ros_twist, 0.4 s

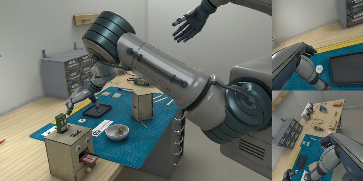R 503 -94 356, 41 76 -51, 57 -64 -50, 93, tips 15 -10 122, 21 103 119, 4 105 123, -13 105 119, -28 101 98. L 664 257 51, 20 -15 -97, -67 -74 -2, 93, tips 15 10 122, 21 -103 119, 4 -105 123, -13 -105 120, -28 -101 98. Camera -146 610 453, 74 -57 -35, -62 -79 -1

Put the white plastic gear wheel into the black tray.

right_twist: {linear: {x: 0.000, y: 0.000, z: 0.000}, angular: {x: 0.00, y: 0.00, z: 0.00}}
right_gripper: {position: 0.093}
right_thumb: {thumb_x: 0.000, thumb_y: 0.000, thumb_z: 0.000}
right_index: {index_x: 0.000, index_y: 0.000, index_z: 0.000}
right_middle: {middle_x: 0.000, middle_y: 0.000, middle_z: 0.000}
right_ring: {ring_x: 0.000, ring_y: 0.000, ring_z: 0.000}
right_little: {little_x: 0.000, little_y: 0.000, little_z: 0.000}
left_twist: {linear: {x: -0.011, y: 0.024, z: -0.017}, angular: {x: -0.13, y: -0.12, z: 0.10}}
left_gripper: {position: 0.093}
left_thumb: {thumb_x: 0.000, thumb_y: 0.000, thumb_z: 0.000}
left_index: {index_x: 0.000, index_y: 0.000, index_z: 0.000}
left_middle: {middle_x: 0.000, middle_y: 0.000, middle_z: 0.000}
left_ring: {ring_x: 0.000, ring_y: 0.000, ring_z: 0.000}
left_little: {little_x: 0.000, little_y: 0.000, little_z: 0.000}
